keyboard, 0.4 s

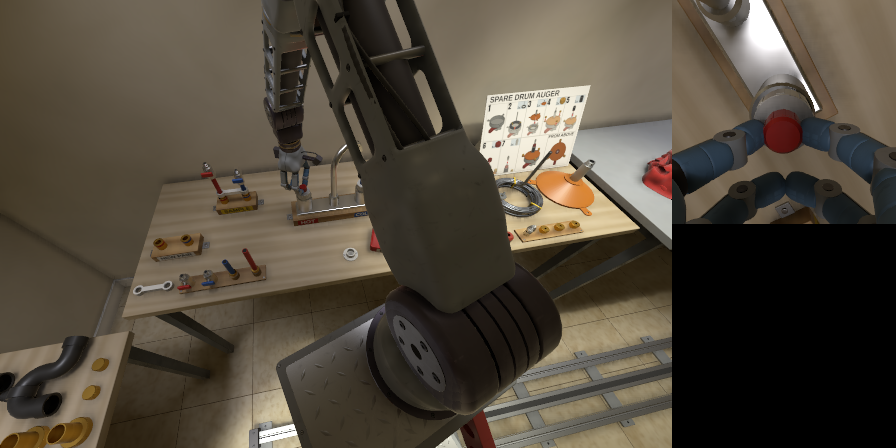R -123 578 577, 1 100 0, -30 0 -95, 18, tips 18 -17 146, 18 17 146, -18 7 142, -18 -6 142. Base. Head -28 54. Camera 721, 0 81 59, 100 0 0

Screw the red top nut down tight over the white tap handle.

> d2 f1 w3 e13 x15 thumb 1 5 -3 index 0 -7 -4 middle 0 -6 -3 ring 0 6 -3
